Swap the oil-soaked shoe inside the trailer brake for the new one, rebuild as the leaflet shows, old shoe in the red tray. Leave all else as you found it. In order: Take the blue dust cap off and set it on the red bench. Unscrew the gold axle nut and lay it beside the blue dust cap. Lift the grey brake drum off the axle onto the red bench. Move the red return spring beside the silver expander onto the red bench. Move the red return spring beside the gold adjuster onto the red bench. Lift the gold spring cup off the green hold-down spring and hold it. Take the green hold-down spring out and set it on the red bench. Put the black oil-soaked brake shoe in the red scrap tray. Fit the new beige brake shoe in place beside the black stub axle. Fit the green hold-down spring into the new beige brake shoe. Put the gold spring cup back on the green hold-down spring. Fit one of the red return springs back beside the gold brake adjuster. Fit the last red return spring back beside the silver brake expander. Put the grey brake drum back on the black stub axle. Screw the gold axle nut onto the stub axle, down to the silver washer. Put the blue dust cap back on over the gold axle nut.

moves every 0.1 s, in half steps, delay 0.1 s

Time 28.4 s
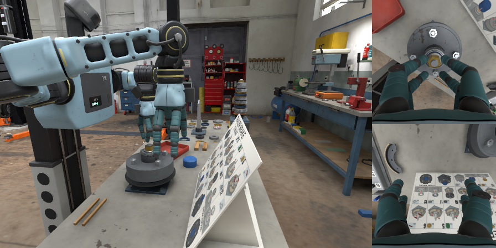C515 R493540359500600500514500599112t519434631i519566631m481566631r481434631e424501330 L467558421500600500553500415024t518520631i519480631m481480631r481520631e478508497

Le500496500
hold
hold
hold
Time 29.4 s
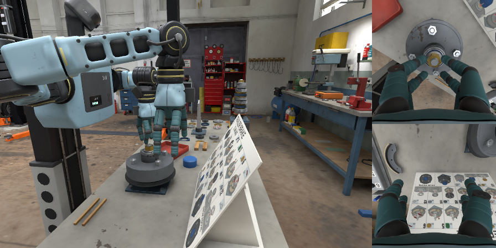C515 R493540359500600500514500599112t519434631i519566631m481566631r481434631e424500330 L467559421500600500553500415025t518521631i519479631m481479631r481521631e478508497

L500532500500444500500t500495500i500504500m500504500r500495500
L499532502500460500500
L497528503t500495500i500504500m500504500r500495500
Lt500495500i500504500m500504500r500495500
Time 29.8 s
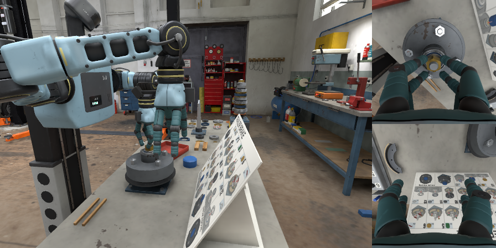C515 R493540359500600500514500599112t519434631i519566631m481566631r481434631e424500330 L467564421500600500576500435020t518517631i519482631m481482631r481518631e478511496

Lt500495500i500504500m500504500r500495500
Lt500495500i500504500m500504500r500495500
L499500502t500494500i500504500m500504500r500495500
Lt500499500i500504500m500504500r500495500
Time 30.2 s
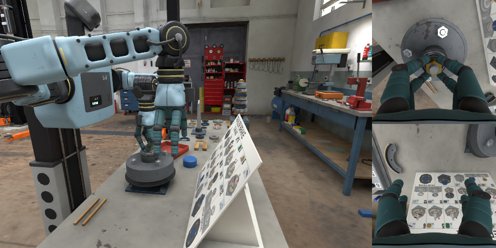C515 R493540359500600500514500599112t519434631i519566631m481566631r481434631e424500330 L467566421500600500578500438010t518512631i519486631m481486631r481513631e478512496

Li500504500m500499500r500494499
Li500505500m500499500r500494499
Li500505500r500493499
L497500503498492499500i500506500
L497500503498450499500i500507499
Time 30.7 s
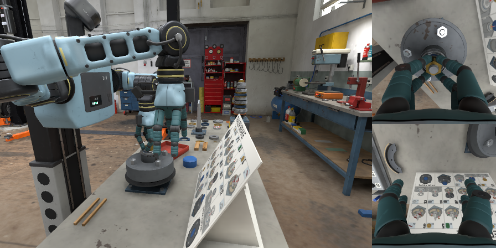C515 R493540359500600500514500599112t519434631i519566631m481566631r481434631e424500330 L467566421500600500578500438006t519511631i519489632m481486631r481510632e478512496

L497500503500402500500t500496498i500506497m500504498r500494497e500498497
L497500503500364500500t500491497i500512494m500512496r500487494
L499500502500344500500t500487494i500518490m500518492r500481489
L497500503500336500500t500487494i500520489m500518492r500479489
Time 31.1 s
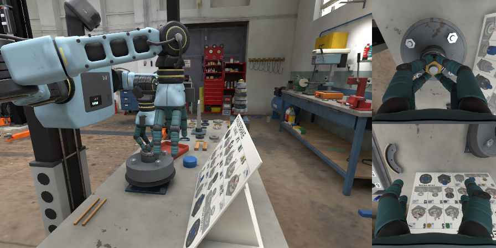C515 R493540359500600500514500599112t519434631i519566631m481566631r481434631e424500330 L467567421500600500598500482002t519509631i519491631m481489630r481508632e478511497

L497500503500334500500i500521489r500479489e500502500
L499498502500332500500i500519490r500480489
L499498502500332500500
L499498502500332500500e500500500
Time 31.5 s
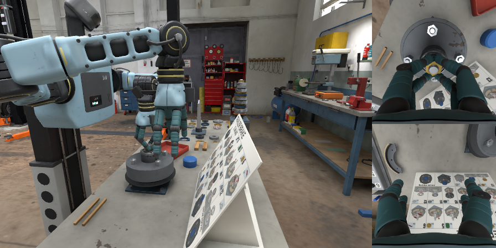C515 R493540359500600500514500599112t519434631i519566631m481566631r481434631e424500330 L467567421500600500576500565000t519508630i519492631m481490630r481507631e478512497

L499498502500332500500
L499498502500332500500
L499500502500332500500e500502500
L499500502500332500500
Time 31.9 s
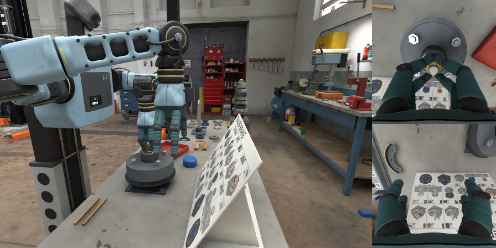C515 R493540359500600500514500599112t519434631i519566631m481566631r481434631e424500330 L467567421500600500497500600000t519508630i519492631m481490630r481507631e478512496

L499500502498332499500
L500500503498332499500e500502500
L500500503498332499500
L502500501500332500500
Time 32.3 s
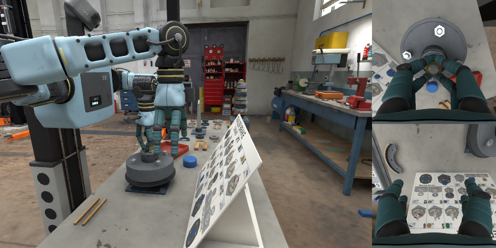C515 R493540359500600500514500599112t519434631i519566631m481566631r481434631e424500330 L467567421500600500420500560000t519508630i519492631m481490630r481507631e478513496

L500500503500332500500e500502500
L500500503500332500500
L500500503498336499500t499492497i500514493m500512495r500485493
L500500503498356499500t500497499i500505498m500504498r500495498
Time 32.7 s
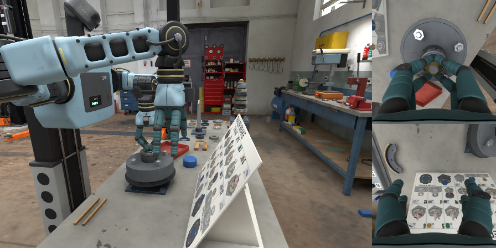C515 R493540359500600500514500599112t519434631i519566631m481566631r481434631e424500330 L467566421500600500403500476000t519508630i519492631m481490630r481507631e478513496

L500500503498382499500t500501500i500499500m500499500r500501500
L500500503500424500500t500503500i500497500m500497500r500503500
L500500503500458500500t500505500i500495500m500495500r500504500
Lt499512500i500487499m500488500r500513499e500494497
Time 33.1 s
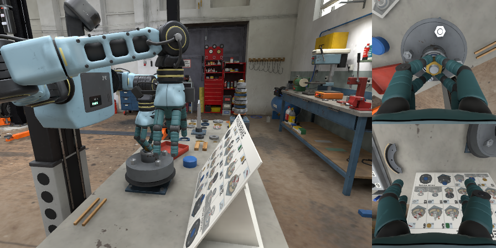C515 R493540359500600500514500599112t519434631i519566631m481566631r481434631e424500330 L467566421500600500434500425004t520510630i519490631m481488630r481510632e478514497

Lt499513500i500486500m500486501r500514499
L499500502t499508501i500489500m500493501r500514499
Lt500502501i500497501m500499501r500505500
L497500503500508500500i500501500r500499500
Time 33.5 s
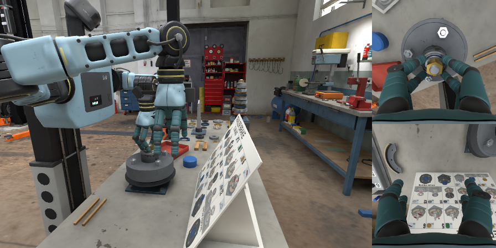C515 R493540359500600500514500599112t519434631i519566631m481566631r481434631e424500330 L467567421500600500438500422029t519522631i519477631m481477631r481524631e478513496

L497498503500546500500
L497498503500592500500r500497500
L499498502500630500500i500501500
L499500502500648500500
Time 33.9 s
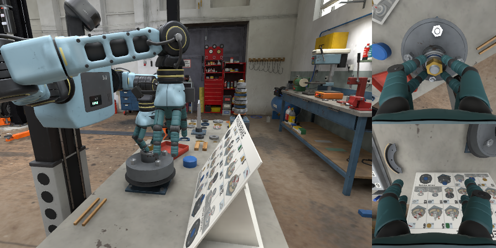C515 R493540359500600500514500599112t519434631i519566631m481566631r481434631e424500330 L467566421500600500419500441026t519521631i519479631m481479631r481521631e478513496

L499500502500654500500e500494497
L497500503500656500500
L497498503500656500500
L497498503499656502500
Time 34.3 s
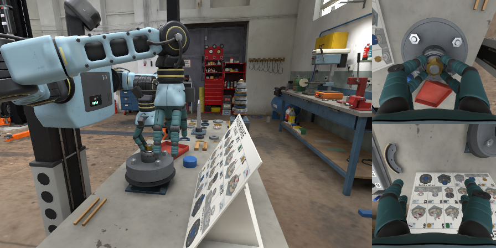C515 R493540359500600500514500599112t519434631i519566631m481566631r481434631e424500330 L467567421500600500402500519025t519521631i519479631m481479631r481521631e478513496

L499498502499656502500
L499500502500658500500e500496497
L499500502500658500500
L497500503500658500500
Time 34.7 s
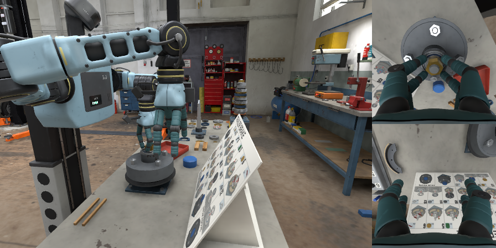C515 R493540359500600500514500599112t519434631i519566631m481566631r481434631e424500330 L467567421500600500448500586025t519521631i519479631m481479631r481521631e478513497

L497498503500656500500
L497498503500656500500e500494497
L499498502500656500500
L499498502500656500500
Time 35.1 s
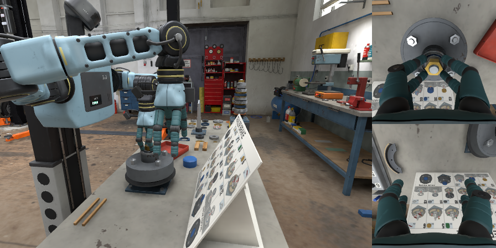C515 R493540359500600500514500599112t519434631i519566631m481566631r481434631e424500330 L467567421500600500529500596025t519521631i519479631m481479631r481521631e478512496

L499500502500658500500
L497500503500658500500
L497500503500658500500e500496497
L497498503500656500500
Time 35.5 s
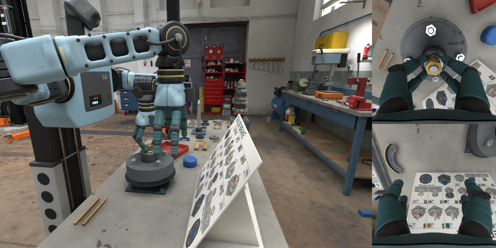C515 R493540359500600500514500599112t519434631i519566631m481566631r481434631e424500330 L467567421500600500591500542025t519521631i519479631m481479631r481521631e478512496

L497498503498656499500
L497498503500656500500
L499500502500656500500
L499500502500654500500t500494500i500505500m500505500r500496500
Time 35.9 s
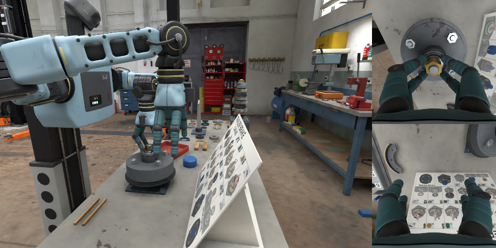C515 R493540359500600500514500599112t519434631i519566631m481566631r481434631e424500330 L467566421500600500592500461025t519521631i519479631m481479631r481521631e478511497

L499500502500634500500e502494501
L497498503500608500500t500494500i500505500m500505500r500496500
L497498503500568500500t500494500i500505500m500505500r500496500
R497498503 L497496503498530499500t500494500i500505500m500505500r500496500
